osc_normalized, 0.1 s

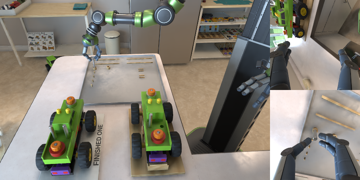R 526 -655 1001, 0 0 -100, -98 18 0, 19, tips 0 -18 145, 12 18 147, -12 17 146. L 298 140 1100, 65 -24 -72, -68 25 -69, 126, tips 0 75 145, 12 -74 147, -12 -74 147. Base. Camera 965 287 1567, -49 -61 -63, -78 63 0

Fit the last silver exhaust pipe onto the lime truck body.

[0.001, 0.000, -0.003, 0.000, 0.000, 0.000, 0.70, 0.000, 0.000, 0.000, 0.000, 0.000, 0.000, 0.000, 0.000, 0.000, 0.000, 0.000, 0.000, 0.000, 0.000, 0.000, -1.00, 0.000, 0.000, 0.000, 0.000, 0.000, 0.000, 0.000, 0.000, 0.000, 0.000, 0.000, 0.000]
